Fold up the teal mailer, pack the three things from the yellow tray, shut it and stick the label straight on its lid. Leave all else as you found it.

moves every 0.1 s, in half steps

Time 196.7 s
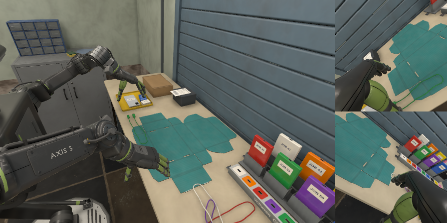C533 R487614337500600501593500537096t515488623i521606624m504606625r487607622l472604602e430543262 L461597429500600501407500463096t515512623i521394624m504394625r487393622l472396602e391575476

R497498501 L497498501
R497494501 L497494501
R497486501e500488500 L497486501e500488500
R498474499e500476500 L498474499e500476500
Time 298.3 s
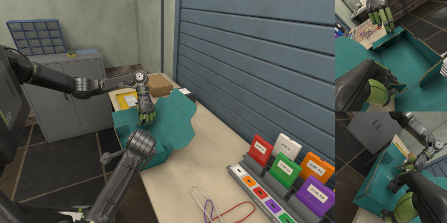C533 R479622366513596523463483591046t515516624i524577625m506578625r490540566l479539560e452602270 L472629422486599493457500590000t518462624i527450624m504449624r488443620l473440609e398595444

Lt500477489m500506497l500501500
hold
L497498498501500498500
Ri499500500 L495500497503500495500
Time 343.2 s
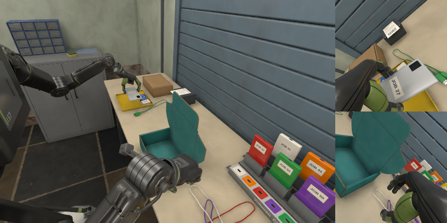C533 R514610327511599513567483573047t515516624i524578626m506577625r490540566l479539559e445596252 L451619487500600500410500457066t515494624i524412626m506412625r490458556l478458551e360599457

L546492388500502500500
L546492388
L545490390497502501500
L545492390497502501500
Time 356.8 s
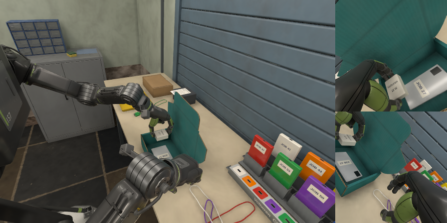C533 R514610327511599513567483573047t515516624i524578626m506577625r490540566l479539559e445596252 L497618391499600500407499462047t515486625i524423625m506423625r490458556l478458551e414593425

L497506501
L496520500
L496540500
L497556498e488516498
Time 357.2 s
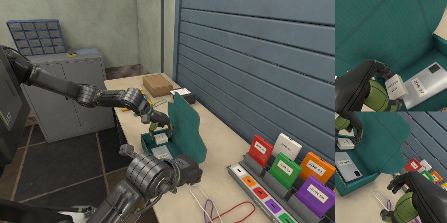C533 R514610327511599513567483573047t515516624i524578626m506577625r490540566l479539559e445596252 L497625390499600500407499462047t515486625i524423625m506423625r490458556l478458551e413595425

L497560498
L496546500
L496534500
L496526503
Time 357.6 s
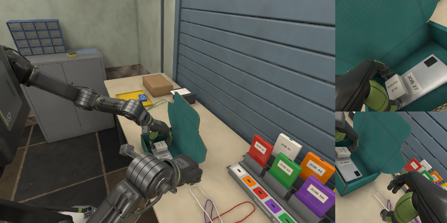C533 R514610327511599513567483573047t515516624i524578626m506577625r490540566l479539559e445596252 L497635390499600500407499462047t515486625i524423625m506423625r490458556l478458551e410599424

L497518501
L497512501
L497506501
hold
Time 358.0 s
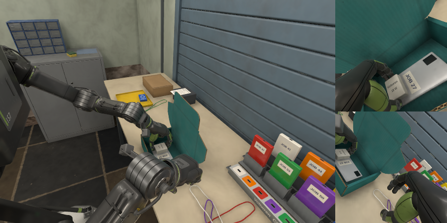C533 R514610327511599513567483573047t515516624i524578626m506577625r490540566l479539559e445596252 L497637390500600500407500462047t515486625i524423625m506423625r490458556l478458551e409600423

hold
hold
L497502501e512480516
Le521460532
Le524452534
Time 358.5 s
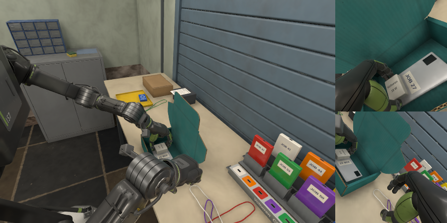C533 R514610327511599513567483573047t515516624i524578626m506577625r490540566l479539559e445596252 L497637390500600500407500462047t515486625i524423625m506423625r490458556l478458551e411595427

Le524450531
L497500501e524446527
Le522446522
Le523444517
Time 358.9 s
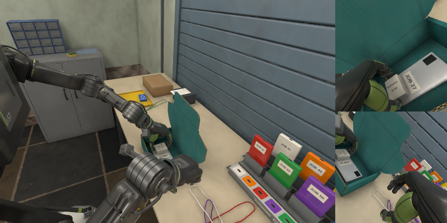C533 R514610327511599513567483573047t515516624i524578626m506577625r490540566l479539559e446596252 L497637390500600500407500462047t515486625i524423625m506423625r490458556l478458551e416584433

Le523444513
L496500503e518454508
hold
hold
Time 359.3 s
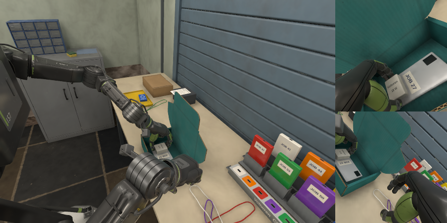C533 R514610327511599513567483573047t515516624i524578626m506577625r490540566l479539559e445596252 L497637390500600500407500462047t515486625i524423625m506423625r490458556l478458551e420575435

Lt501489499i499505500m500505499r500499500
Lt501495500i500502500m500502500
L497498501t500501500i500499500m500499500r500501500
L497496501t500503500i500498500m500497500r500501500
L497488501t500504500i500496500m500496500
L497474501t500505500i500494500m500494500r500501502l500501501
